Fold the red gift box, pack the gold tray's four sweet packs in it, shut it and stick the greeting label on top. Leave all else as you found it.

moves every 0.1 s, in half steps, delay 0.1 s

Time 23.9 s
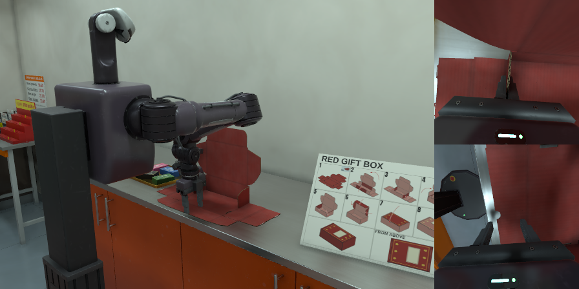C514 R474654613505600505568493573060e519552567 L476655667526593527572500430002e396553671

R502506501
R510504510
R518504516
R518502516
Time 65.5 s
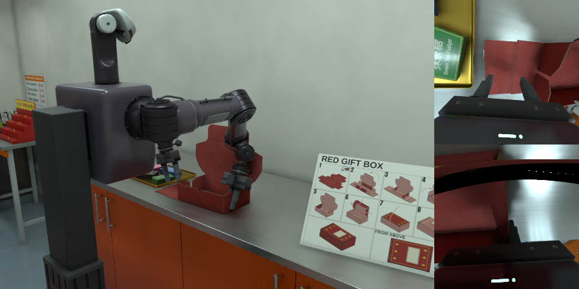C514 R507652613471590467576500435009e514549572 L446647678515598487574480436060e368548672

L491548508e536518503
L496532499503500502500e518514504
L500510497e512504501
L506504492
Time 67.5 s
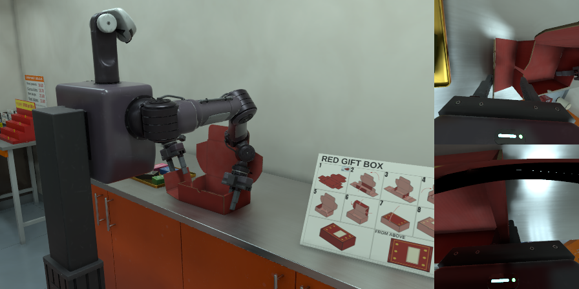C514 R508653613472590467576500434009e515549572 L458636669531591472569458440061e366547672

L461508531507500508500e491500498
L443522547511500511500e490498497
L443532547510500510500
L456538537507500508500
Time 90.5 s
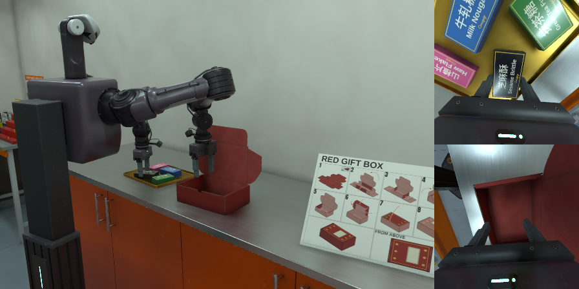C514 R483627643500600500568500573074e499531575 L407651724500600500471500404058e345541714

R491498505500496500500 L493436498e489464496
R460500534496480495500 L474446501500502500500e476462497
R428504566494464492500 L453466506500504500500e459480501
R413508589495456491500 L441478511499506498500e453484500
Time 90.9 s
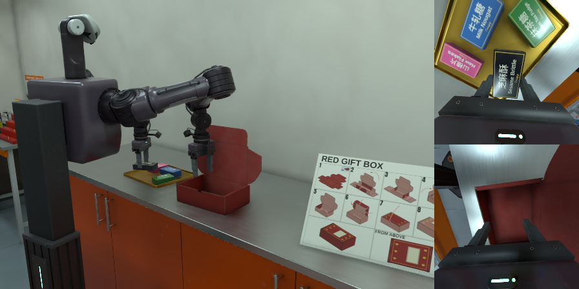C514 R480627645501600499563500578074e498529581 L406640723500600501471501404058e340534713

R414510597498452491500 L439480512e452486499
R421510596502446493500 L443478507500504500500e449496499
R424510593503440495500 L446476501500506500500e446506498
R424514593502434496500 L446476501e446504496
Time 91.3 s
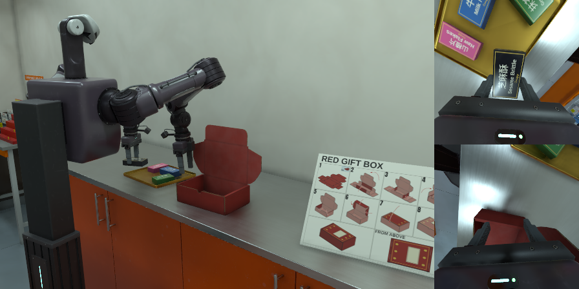C514 R462630667508600498530499595074e490525611 L393636726500600500468500405058e328531713

R427516593499428498500 L446478504498504501500e452498493
R430524596497426505500 L446478507500506503500
R435532600495432510500 L446478507
R444542598496442511500 L446478504500504500500
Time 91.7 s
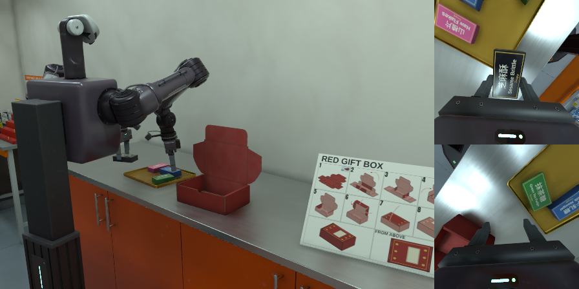C514 R446634688508600501478501597074e474526633 L381631728500600500464500407058e315531711

R453546590498454513500 L450478503500504500500
R474528553499474508500 L469486500
R494508515
hold
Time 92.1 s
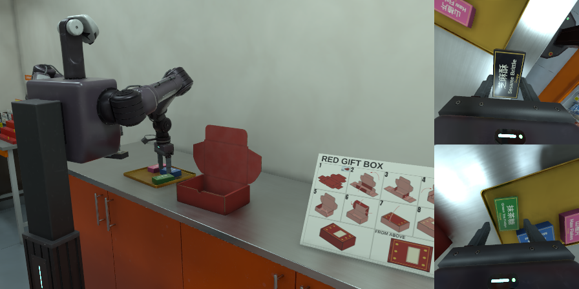C514 R435642706501600499446501584074e460535645 L371627729500600500462500408058e305531708

hold
R503498497
hold
R499508498
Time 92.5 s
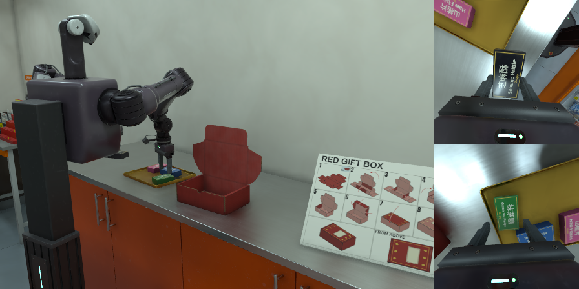C514 R436643706500600500446500584074e460535645 L371627729500600500462500408058e305531708

R499526496
R500538494501502502500
R500542497
R500532497
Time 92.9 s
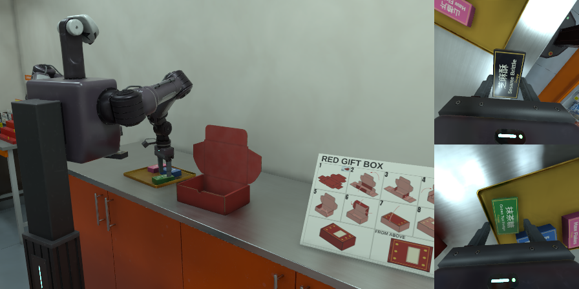C514 R435648707500600500446500584074e460538646 L371627729500600500462500408058e305531708

R499514496
hold
hold
hold
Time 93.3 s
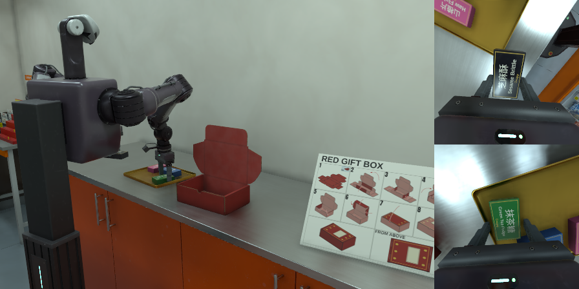C514 R435652707500600500447500585074e460541647 L371627729500600500462500408058e305531708

hold
hold
R502500496
hold
hold
R502500496500500500478
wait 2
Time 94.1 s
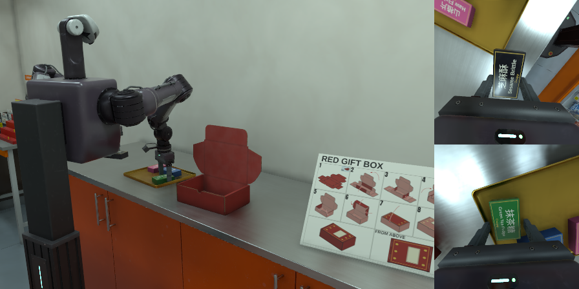C514 R435652707500600500447500585074e460541647 L371627729500600500462500408058e305531708

hold
R500498497
hold
hold
hold
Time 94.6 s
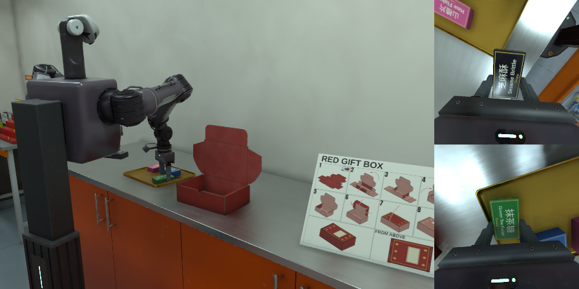C514 R436652706500600500447500585056e460541647 L371627729500600500462500408058e305531708

hold
R500488497
R500472497
R500448497
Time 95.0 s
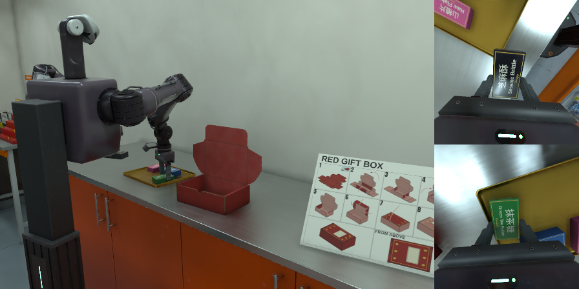C514 R436650706500600500447500585056e460541647 L371627729500600500462500408058e305531708

R504432492500506500500 L503496495
R518434466500530500500 L523496481502504499500
R535444439498556501500 L547498466502508499500
R546448427498568501500 L562496458500508500500
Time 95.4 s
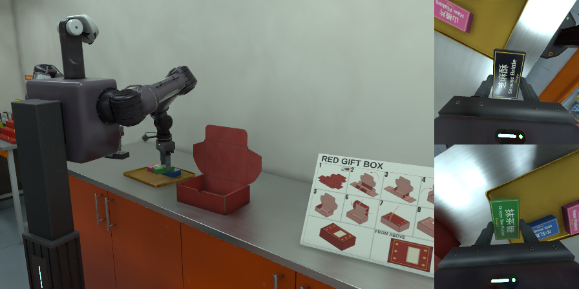C514 R438637702500600501460499592056e465533642 L374628727500600500460500408058e306530709

R547448426500570500500e560478441 L563496457500508500500e560490512
R543448427499570498500e553478439 L559498461500508500500e559490511
R539446428497570500500e549484437 L554498462500508500500e557496509
R539446428498572501500e547488431 L554498462499508498500e559498508
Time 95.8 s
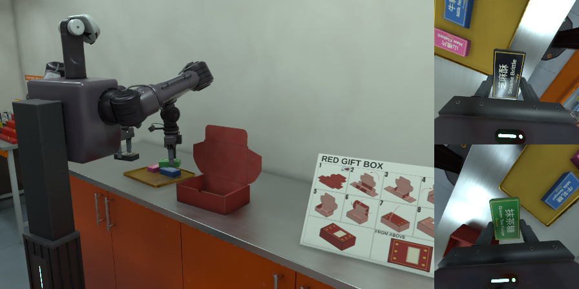C514 R448626687500600501513499599056e480528628 L388627718500600500454500411058e318529711

R538452434500566500500e538484434 L553498463499506498500
R523470457498540501500e517484462 L533498477500504500500
R507490484498514501500 L511498491
hold
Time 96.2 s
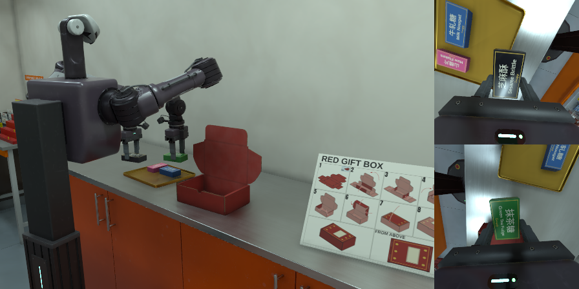C514 R455618675500600501549500587056e488525614 L397627712500600500451500413058e328528712

R496500501499500498500
hold
hold
hold
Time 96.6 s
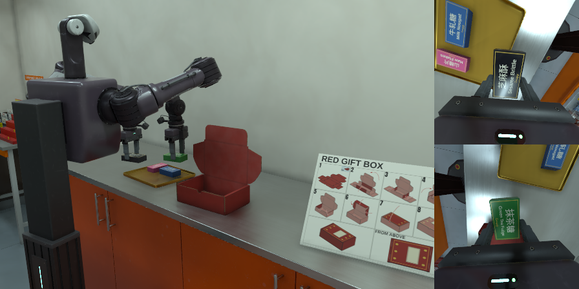C514 R454618676500600500549500587056e488524614 L396627713500600500451500413058e328528712

L500496494
L500496494
R497498497
hold
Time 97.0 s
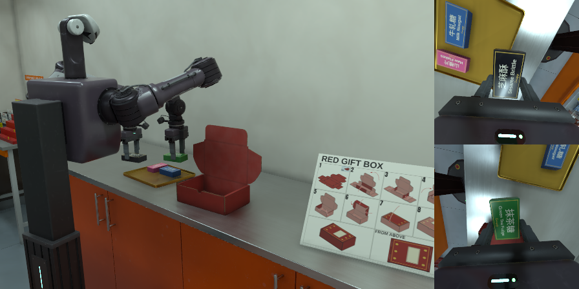C514 R454618676500600500549500587056e488524614 L397627712500600500451500413058e328528712

hold
L499498496
B498495496
B493483488
B487469479
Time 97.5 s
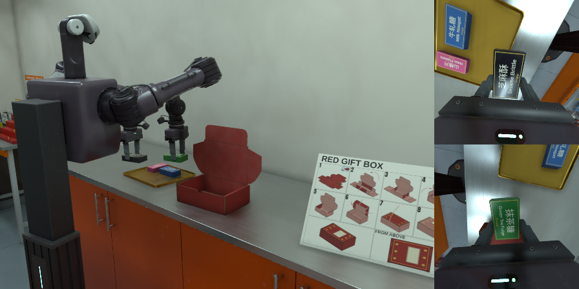C514 R455618674501600499550500587056e489524613 L398627711500600499450500413058e329528712

L509494486 B482458471
B478450465
B476447463
B477448464
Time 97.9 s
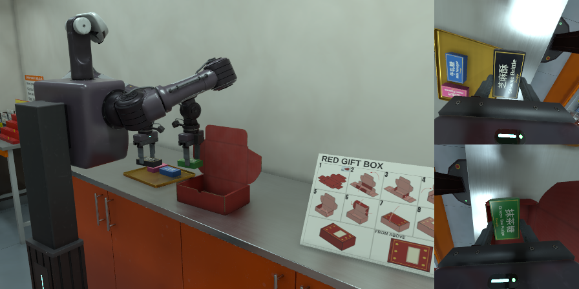C514 R475618647500600500558500581056e500524587 L421627689500600500442500419058e350528699

B480453467
B483461473
B488473481
B494486489
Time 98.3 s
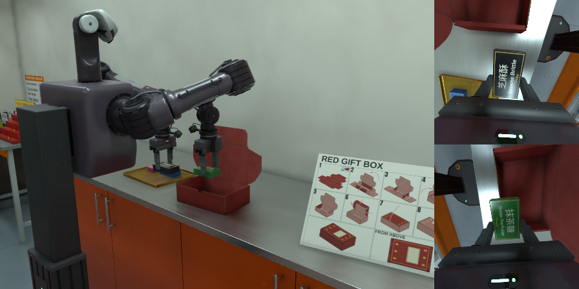C514 R490618619500600500565500576056e511524556 L441627666500600500435500424058e372528682

hold
hold
hold
hold
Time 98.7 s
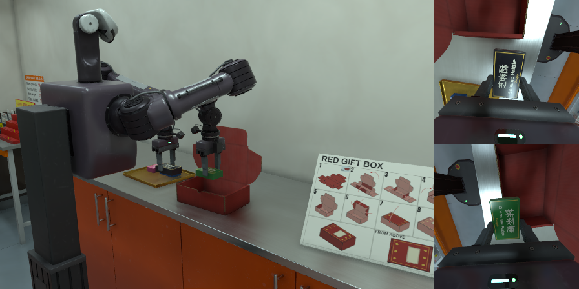C514 R491618618500600500566500575056e512524551 L442628665500600500434500425058e376528679

hold
hold
hold
hold
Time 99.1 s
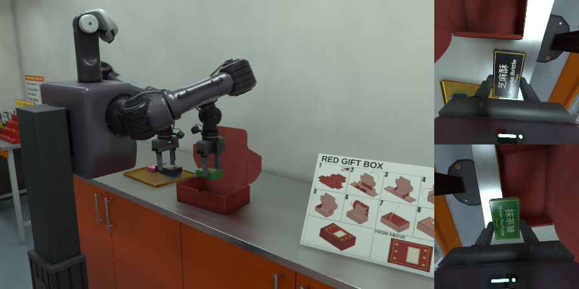C514 R492618616500600500566500575056e512524550 L443627664500600500434500425058e376528679

hold
R500500503 L505498496
R513512513500498500500 L544494476500498500500
R527526524 L588492455500496500500
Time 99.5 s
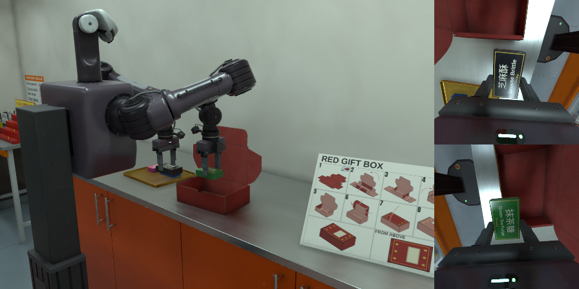C514 R492619618500600500566500575056e512524550 L444627664500600500434500425058e377528678

R536534528500498500500 L610496446500496500500
R537534531502496501500 L613504446e610510454
R534534531503496500500 L607512447501498498500e606516446
R528530529501496498500 L595516450e595524442
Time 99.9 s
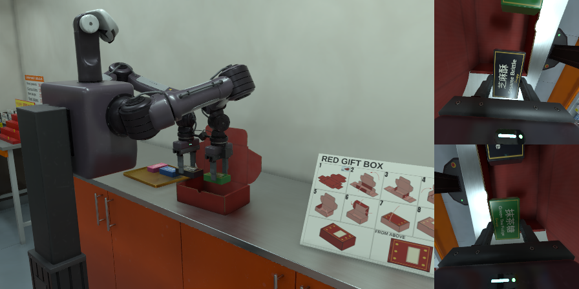C514 R500626625499600500564501577056e511528556 L468628653499600500436499423058e398529671

R514514518 L555510469e557518463
R502502504 L516502489e517508488
L494498501500498497500e504504498
hold
